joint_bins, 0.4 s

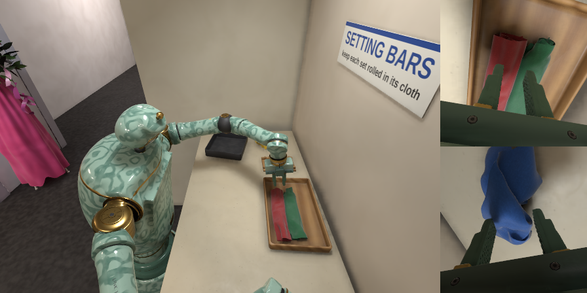R joints 93 66 -71 90 110 -101 -30, 588 -432 87, 31 0 -95, -95 10 -31, 49. L joints 109 17 -91 66 -124 107 104, 641 99 94, 13 -1 -99, 99 -4 13, 27. Torso joints 226. Base. Camera 457 -608 786, -8 82 -57, 100 5 -5

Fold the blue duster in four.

124 127 128 126 123 134 125 114 128 128 128 128 128 128 128 63 128 128 128 128
